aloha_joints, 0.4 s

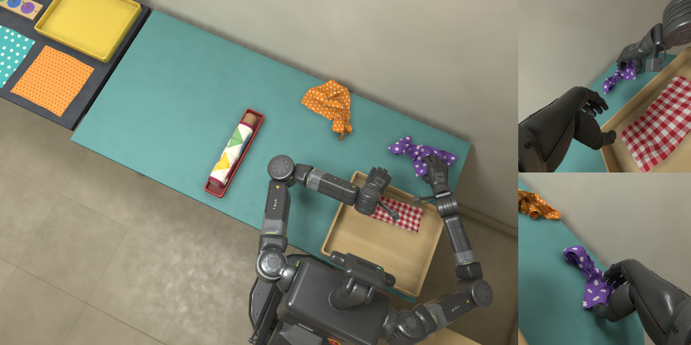R joints 69 44 -63 90 45 -34 26, 680 -167 34, 41 19 -89, 80 38 46, 46, tips 15 16 124, 21 77 125, 4 78 125, -12 78 122, -28 80 109. L joints 91 21 -70 116 46 -98 72, 492 -8 138, 13 -2 -99, -97 20 -13, 43, tips 15 -17 124, 21 -76 125, 4 -76 125, -13 -77 122, -28 -78 110. Torso joints 187. Base. Camera -42 231 1626, 25 11 -96, 43 -90 1
[1.595, 0.359, -1.227, 2.021, 0.801, -1.709, 1.250, 0.45, 0.015, -0.017, 0.124, 0.021, -0.076, 0.125, 0.004, -0.076, 0.125, -0.013, -0.077, 0.122, -0.028, -0.078, 0.110, 1.207, 0.762, -1.094, 1.565, 0.781, -0.595, 0.460, 0.48, 0.015, 0.016, 0.124, 0.021, 0.077, 0.125, 0.004, 0.078, 0.125, -0.012, 0.078, 0.122, -0.028, 0.080, 0.109, 0.187, 0.000, 0.000, 0.000]

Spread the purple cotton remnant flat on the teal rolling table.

[1.595, 0.359, -1.227, 2.021, 0.801, -1.709, 1.250, 0.45, 0.015, -0.017, 0.124, 0.021, -0.076, 0.125, 0.004, -0.076, 0.125, -0.013, -0.077, 0.122, -0.028, -0.079, 0.110, 1.321, 0.755, -1.214, 1.440, 1.247, -0.512, 0.024, 0.48, 0.015, 0.016, 0.124, 0.021, 0.077, 0.125, 0.004, 0.077, 0.125, -0.012, 0.077, 0.122, -0.028, 0.080, 0.109, 0.187, 0.000, 0.000, 0.000]
